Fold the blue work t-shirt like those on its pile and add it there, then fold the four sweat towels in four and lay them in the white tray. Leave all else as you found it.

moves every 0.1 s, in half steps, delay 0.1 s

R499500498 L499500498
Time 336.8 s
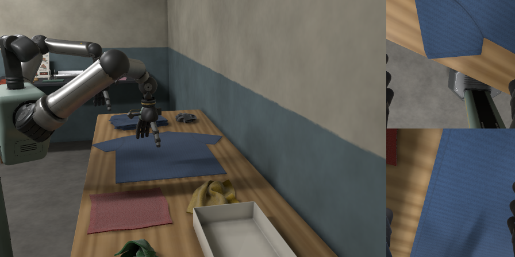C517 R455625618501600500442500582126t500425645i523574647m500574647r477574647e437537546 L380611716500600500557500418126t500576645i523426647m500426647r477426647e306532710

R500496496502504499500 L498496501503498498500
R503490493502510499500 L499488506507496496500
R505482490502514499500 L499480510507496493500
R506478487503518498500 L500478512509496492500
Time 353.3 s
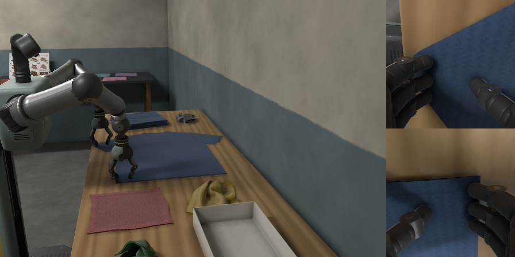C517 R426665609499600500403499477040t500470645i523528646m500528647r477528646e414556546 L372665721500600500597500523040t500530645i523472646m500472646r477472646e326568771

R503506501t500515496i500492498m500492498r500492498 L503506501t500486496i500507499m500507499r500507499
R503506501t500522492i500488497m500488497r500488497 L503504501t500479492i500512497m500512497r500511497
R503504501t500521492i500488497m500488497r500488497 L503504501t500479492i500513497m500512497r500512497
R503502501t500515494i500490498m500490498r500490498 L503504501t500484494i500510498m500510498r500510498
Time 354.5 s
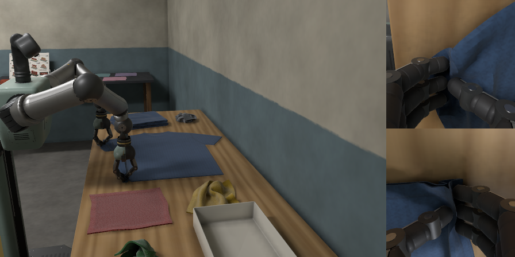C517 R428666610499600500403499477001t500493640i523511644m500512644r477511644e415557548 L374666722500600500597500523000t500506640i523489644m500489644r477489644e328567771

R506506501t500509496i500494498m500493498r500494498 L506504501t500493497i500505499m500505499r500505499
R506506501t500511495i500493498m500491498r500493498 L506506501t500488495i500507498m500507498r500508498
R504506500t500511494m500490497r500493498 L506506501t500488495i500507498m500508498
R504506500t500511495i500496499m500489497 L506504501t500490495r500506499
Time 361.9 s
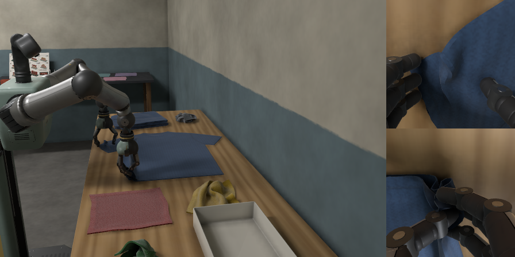C517 R432660611500600500403500477000t500499641i523495641m500514649r477497643e413554547 L378665721499600500597501523065t500542645i523460647m500460646r477459647e331568770

L497506499t500500501
hold
Lt500499501i500501500m500500501r500501500
L497506499t500498500m500501500
L500506500t500493499i500503500m500503500r500503500
Lt500488498i500506499m500506499r500506499
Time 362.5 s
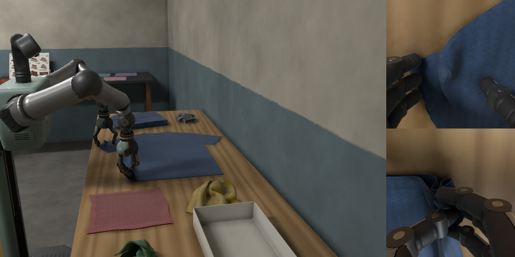C517 R432660611500600500403500477000t500499641i523495641m500514649r477497643e413554547 L378665721499600499597501523064t500541645i523460647m500460647r477460647e331568770

Lt500487498i500507499m500508499r500507499
Lt500486498i500508499m500510499r500508499
Lt500491499i500506500m500508500r500506500
L500504500t500496500i500503500m500504500r500503500
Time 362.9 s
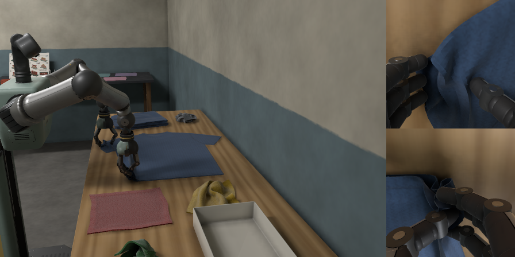C517 R432660611500600500403500477000t500499641i523495641m500514649r477497643e413554547 L378665721499600499597501523044t500529643i523468646m500467646r477468646e331568770

Lt500504501i500499501m500500501r500499501
L500504500t500509502i500495501m500497501r500496501
Lt500510502m500496501r500496501
Lt500510501m500496501
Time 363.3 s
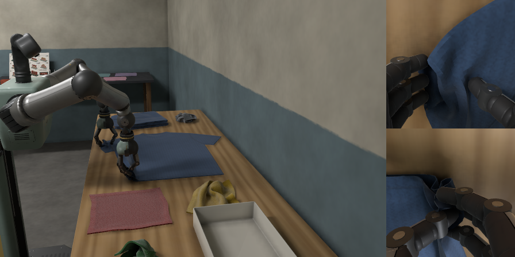C517 R432660611500600500403500477000t500499641i523495641m500514649r477497643e413554547 L379665721499600499597501523044t500530644i523467647m500468646r477467647e331568770

Lt500509501m500496501
Lt500508501m500496501
Lt500504501i500501500m500498501r500501500
L498506501
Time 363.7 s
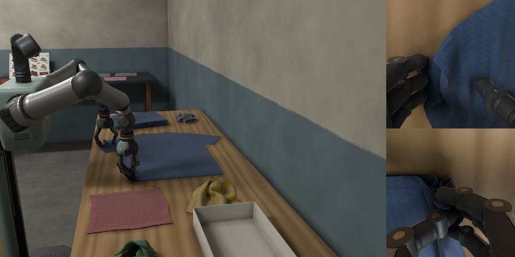C517 R432660611500600500403500477000t500499641i523495641m500514649r477497643e413554547 L379665721499600499597501523053t500537645i523466647m500467646r477466647e331568770

Lt500496500i500502500m500501500r500502500
Lt500491499i500504499m500504500r500504499
Lt500487498i500506499m500506499r500506499
L498506501t500483496i500509498m500510498r500509498
L500506500t500487497m500509499
Lt500492499i500506500m500507500r500506500
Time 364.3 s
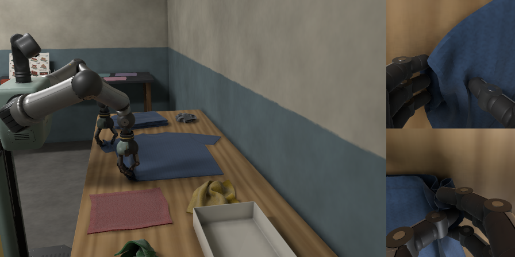C517 R432660611500600500403500477000t500499641i523495641m500514649r477497643e413554547 L379665722499600499597501523038t500527643i523472646m500471645r477472646e331568770

L500504500t500498501
Lt500502502i500501501m500502501
L500506500i500501501
Lt500503502
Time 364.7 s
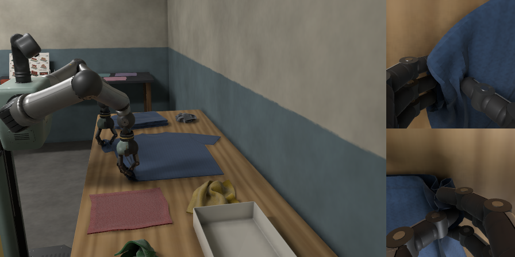C517 R432660611500600500403500477000t500499641i523495641m500514649r477497643e413554547 L379665722499600499597501523026t500521643i523477646m500477645r477477646e332568770

Lm500501501
L500506500t500504501i500499500m500500501r500499500
Lt500507502i500497500m500498501r500497501
L500506500t500509502i500495500m500495501r500495501
L500504500r500495501
Lt500509502i500497500m500494501
Lt500509502
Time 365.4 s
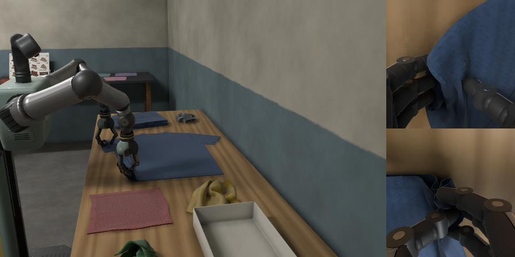C517 R432660611500600500403500477000t500499641i523495641m500514649r477497643e413554547 L380665722499600499597501523031t500524644i523473646m500475646r477473647e332568770

Lt500509502m500495502
Lt500505501i500501500m500497501r500501499
L500506500t500500501m500499500
Lt500494499i500503500m500502500r500503499
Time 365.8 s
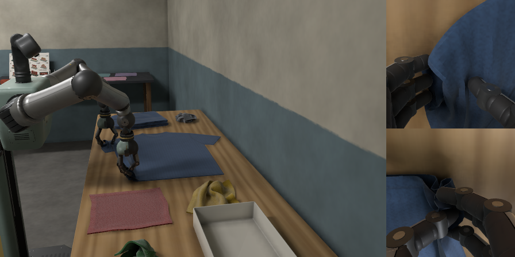C517 R432660611500600500403500477000t500499641i523495641m500514649r477497643e413554547 L380665722500600499597501523039t500529645i523472646m500472646r477472647e332568770

Lt500490498i500504499m500505499r500505499
L498506501t500488497i500505499m500506499r500506499
Lt500486496i500507498m500508499r500508499
L500504500t500491497i500506499
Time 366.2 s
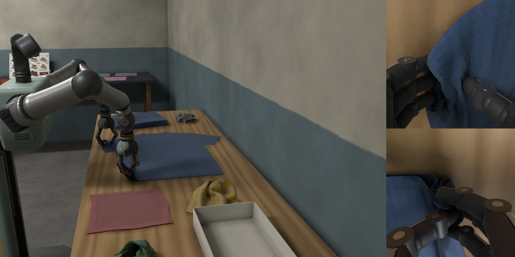C517 R432660611500600500403500477000t500499641i523495641m500514649r477497643e413554547 L380665722499600499597501523028t500521643i523476646m500475645r477477645e332568770

L500504500t500497500i500503500r500503500
L500506500t500501502m500502501
Lt500503502m500500501r500500501
Lt500504502i500499501r500499501
Lt500504502
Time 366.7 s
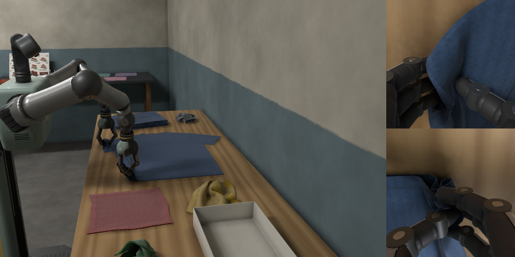C517 R432660611500600500403500477000t500499641i523495641m500514649r477497643e413554547 L380665722499600499597501523018t500515642i523480646m500480645r477481646e332568770

Lt500505502m500499502
hold
L500506500t500500501i500502500m500502501r500502500
Lt500494499i500505499m500504500r500505499
L503504501t500490497i500507498m500506499r500507498
Lt500490496i500507498m500507499r500507498
Lt500492497i500506499m500506499r500506499
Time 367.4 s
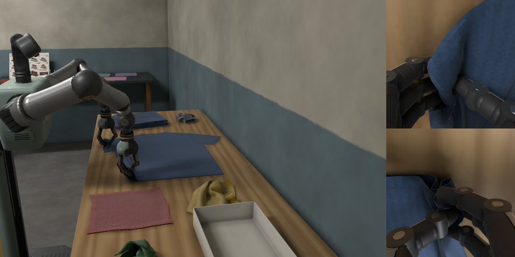C517 R432660611500600500403500477000t500499641i523495641m500514649r477497643e413554547 L380665722499600499597501523012t500513642i523484645m500483645r477484645e332567770

L500504500t500494498
Li500503500m500504500r500503500
L500504500t500496499
Lt500497500
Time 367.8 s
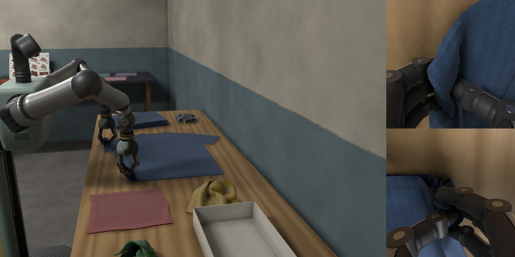C517 R432660611500600500403500477000t500499641i523495641m500514649r477497643e413554547 L381665722499600499597501523002t500507641i523490644m500487644r477490645e332568770

Lt500498500
L500506500t500495498i500502499m500505499r500503499
Lt500494497r500504499
L500504500i500503499
Li500502500
Lt500494498
L500506500
Lm500506499
Li500501500
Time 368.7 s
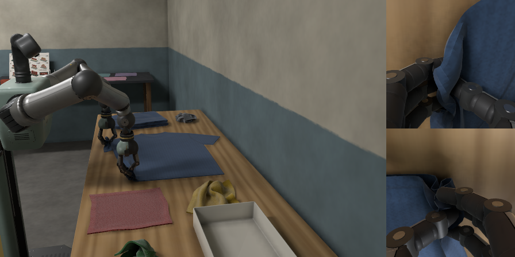C517 R432660611500600500403500477000t500499641i523495641m500514649r477497643e413554547 L381665722499600499597501523002t500506641i523493644m500487645r477492644e333568770

Lt500494497m500507499
hold
Li500501500r500502499
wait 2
L500500500502500499500t500493497
L500490500r500502500
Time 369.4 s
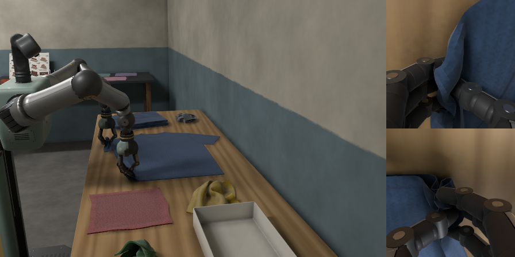C517 R432660611500600500403500477000t500499641i523495641m500514649r477497643e413554547 L381665722499600499597501523002t500506641i523493644m500487645r477492644e333567770

R500500500499500503500 L503478501
L504466500i500501500m500508498r500503500
R499500498499500503500 L510456501
R499500498499500503500t500514492 L517450504501500502500t500493497i500502500
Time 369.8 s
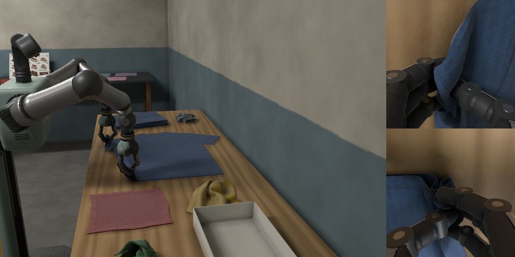C517 R432660611499600500403499477000t500499641i523495641m500514649r477497643e413554548 L382661722499600500597501523002t500506641i523494644m500486646r477493645e332566769

R503494501499500503500 L526448507
R508486502499500506500m500479492 L532450508499500503500t500492497m500509498r500503499
R517482504 L539452508499500503500e521466481
R519482504499500503500 L544456509499500503500i500501499m500510497e526464478
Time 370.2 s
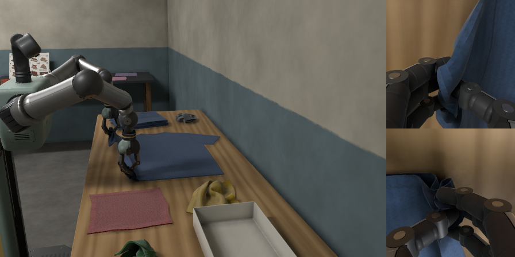C517 R433658611496600499403496477000t500500641i523495641m500514649r477497643e414554549 L387650723498600500597502523002t500506642i523495644m500486646r477494645e333561768

R522484505499500503500 L549460509499500503500t500491496i500502499r500503499e529456472
R525486505498500504500 L553464511499500503500e531456468
R525488505498500504500 L557470515i500501500e537468469
R528490506499500503500 L560476516501500502500
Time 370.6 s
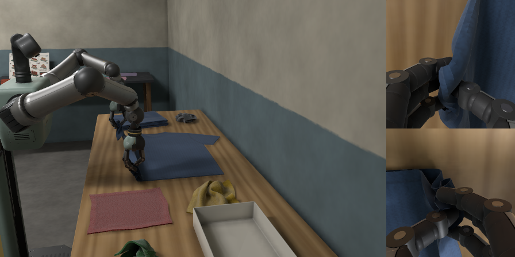C517 R438655612493600498403493477000t500500641i523495641m500514649r477497643e414552552 L398641725495600499597505523001t500506642i523496644m500486647r477495644e339552762

R528492506500500504500 L562484515i500501500
R528496506 L564488514501500502500m500511496
R529498505499500503500 L565494515499500503500
R529500505498500504500 L563500516
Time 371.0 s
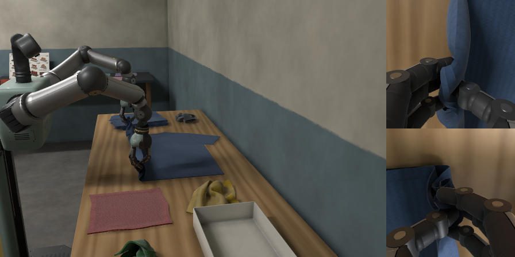C517 R444653614490599498403490477000t500500641i523495641m500514649r477497643e415552556 L412636729493600499597507523001t500506642i523497644m500486647r477495644e349548755

R528502506 L562506515
R526504507499500503500 L560512516501500502500r500503499e554502458
R527506504499500503500 L557518515
R525510505499500503500 L558524512501500502500
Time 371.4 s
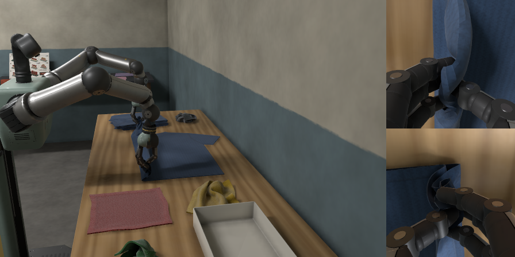C517 R451653615487599497404487477000t500500641i523495641m500515649r477497643e417554563 L426638732491600498597509523001t500506642i523497644m500486647r477495644e361548747

R522512505499500503500 L551530512
R520514506499500503500 L546534513500500500500
R518516502499500503500 L541538512498500501500
R516518502498500504500 L536542508
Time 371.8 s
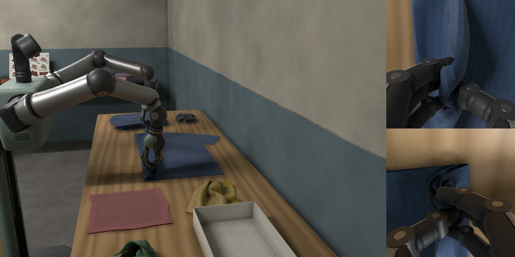C517 R456655617485599496404484477000t500500641i523495641m500515649r477497643e418556569 L438644735490599498597511523001t500506642i523497644m500486647r477496644e372554739

R513520501498500504500 L530548506501500502500
R509518503500500504500 L523550506501500502500
R506518501 L514546503
R503516501499500503500 L508538502500500500500
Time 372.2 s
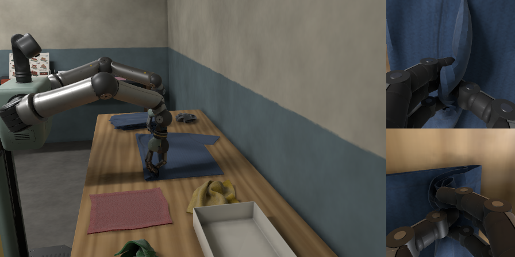C517 R459660617481598496405481477000t500500641i523495641m500515649r477497643e420560574 L445655737487599497596513523001t500505642i523497644m500486647r477496644e381562732

R500512500 L503528501
R499510498 L500524500
R499506498 L500512500500500500500
L497504499
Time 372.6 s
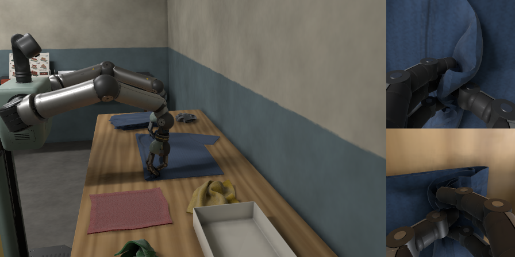C517 R460662618480598495405479477000t500500641i523495641m500515649r477497643e420562576 L446662737487599497596513523001t500505642i523497644m500486647r477496644e383567731

hold
hold
hold
hold
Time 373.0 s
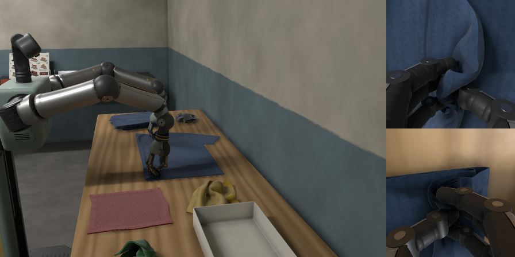C517 R460662618480598495405479477000t500500641i523495641m500515649r477497643e421563576 L446662737487599497596513523001t500505642i523497644m500486647r477496644e383568731

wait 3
R500498500t500513492m500480492r500498499 L500496500t500492496r500502499
R502496499501502497500t500506497i500504502m500484494r500502501 L503494501t500497498i500497501m500508497r500499500
R504494500501502494500t500493502i500512505m500493497r500511503 L504494500501500497500t500507502i500491503m500501499r500492502
R504494500501500494500t500491503r500510503 L504496500i500492502m500502499r500493502
R504496502t500487503i500512503m500496497r500513503 L506496501501500497500t500511503i500491502m500498500r500490502
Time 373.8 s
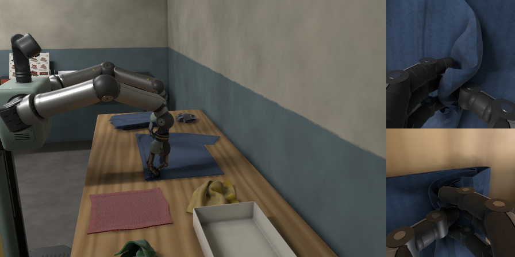C517 R461662618482598496404481478000t500499642i523499643m500514649r477500644e420562575 L447661737488599497597513523002t500507643i523494645m500487647r477494645e384567730

R507498503500500496500t500490504i500505502m500495498r500505502 L506498501502500496500t500508502i500497501m500499500r500496501
R508500502501500494500t500489502i500506501m500500498r500505501 L507498500t500507501i500495500m500497500r500495500
R508498502501500494500t500496501i500503500m500501500r500502500 L508496502501500497500t500502500i500498500m500499500r500499500
R510498501502500496500t500496500i500506500m500505501r500505500 L510496501500502496500t500503500i500495500m500496500r500496500
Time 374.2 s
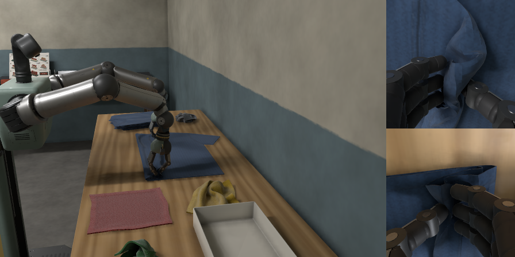C517 R463661618485599496404485478005t500487645i523510647m500510646r477510647e420561575 L449661738490599498597511523013t500516645i523487646m500486647r477486647e384567730

R511498502502500496500t500501499i500502500m500503501r500502500 L511498502t500501500i500498500m500498500r500498500
R511496502501500494500t500497499i500504500m500505500r500504500 L512496504501500497500t500504500i500495500m500495500r500495500
R514496503501500494500t500500499i500501500m500502500r500501500 L514494503502500496500t500501500i500499500m500499500r500499500
R517494504501500494500t500496500i500504500m500504500r500504500 L517492504t500504500i500496500m500496500r500496500
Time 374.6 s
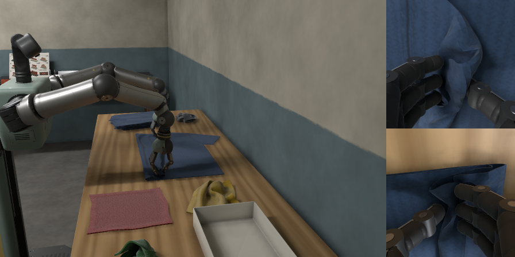C517 R465660619488599497403488477012t500484645i523514647m500514647r477514647e420561575 L452660738492600498597508522018t500519645i523483646m500482647r477483647e385568729

R517490504t500498500i500502500m500502500r500502500 L517490504501500497500t500502500i500499500m500499500r500499500
R518484502500500496500t500495500i500505500m500505500r500505500 L518484502501500497500t500505500i500496500m500496500r500496500
R518476502501500494500t500498500i500502500m500501500r500502500 L517476504502500496500t500501500i500499500m500499500r500499500
R515462505501500494500t500496500i500504500m500504500r500504500 L514460503502500496500t500504500i500496500m500496500r500496500
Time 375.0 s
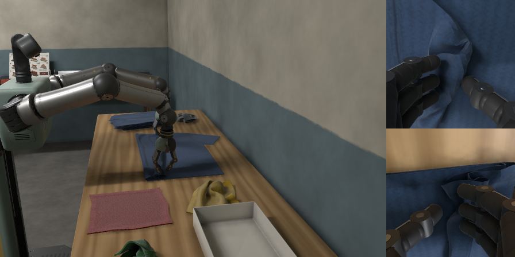C517 R470658620492600498403491477018t500481645i523517647m500517647r477517647e420561577 L456658739494600499597506522024t500522645i523480646m500480647r477480647e387569725

R512446504501500494500t500498500i500502500m500501500r500502500 L511444502500500496500t500501500i500499500m500499500r500499500
R506432501501500494500t500495500i500505500m500505500r500505500 L506432501500500496500t500504500i500496500m500496500r500496500
R500424500502500496500t500493500i500507500m500507500r500507500 L500426500t500507500i500493500m500493500r500493500
R493422497502500496500t500490500i500510500m500510500r500510500 L493422497501500497500t500510500i500490500m500490500r500490500
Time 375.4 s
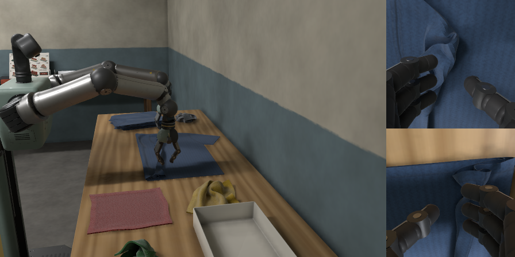C517 R473647620496600499403495477025t500478645i523521647m500520647r477521647e418555577 L459647740497600499597503522030t500525645i523477646m500477647r477477647e387564722

R491424497t500489500i500511500m500511500r500511500 L491424497502500496500t500512500i500489500m500489500r500489500
R489434498500500496500t500488500i500511500m500512500r500511500 L487434499t500510500i500490500m500491500r500490500
R491450501500500496500t500490500i500509500m500509500r500509500 L489450498501500497500i500494500m500494500
R494476499501500497500 L493474497
